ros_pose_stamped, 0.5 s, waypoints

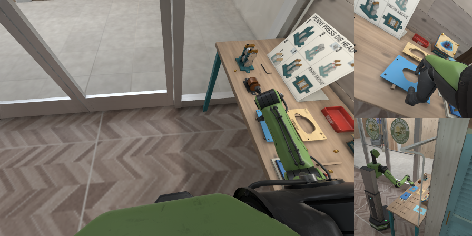R 429 -495 51, 6 -2 -100, -13 -99 1, 25, tips 16 19 107, 16 75 107, 6 43 74, -10 40 66. Base. Head -8 58. Camera 118 -10 677, 53 -7 -85, -14 -99 0
pose: {position: {x: 0.4289, y: -0.4949, z: 0.0513}, orientation: {x: 0.997, y: -0.064, z: 0.031, w: 0.008}}
gripper: {position: 0.0248}
thumb: {thumb_x: 0.0163, thumb_y: 0.0193, thumb_z: 0.1067}
index: {index_x: 0.0164, index_y: 0.0749, index_z: 0.1074}
middle: {middle_x: 0.0064, middle_y: 0.0432, middle_z: 0.0739}
ring: {ring_x: -0.0099, ring_y: 0.0400, ring_z: 0.0659}
base: {forward: 0.0000, left: 0.0000, turn_left: 0.000}
head: {pan: -0.141, tilt: 1.011}

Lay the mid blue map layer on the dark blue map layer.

pose: {position: {x: 0.4248, y: -0.4975, z: 0.0061}, orientation: {x: 0.997, y: -0.066, z: 0.036, w: -0.007}}
gripper: {position: 0.0245}
thumb: {thumb_x: 0.0164, thumb_y: 0.0192, thumb_z: 0.1067}
index: {index_x: 0.0163, index_y: 0.0742, index_z: 0.1076}
middle: {middle_x: 0.0064, middle_y: 0.0432, middle_z: 0.0740}
ring: {ring_x: -0.0099, ring_y: 0.0400, ring_z: 0.0653}
base: {forward: -0.0001, left: 0.0000, turn_left: 0.000}
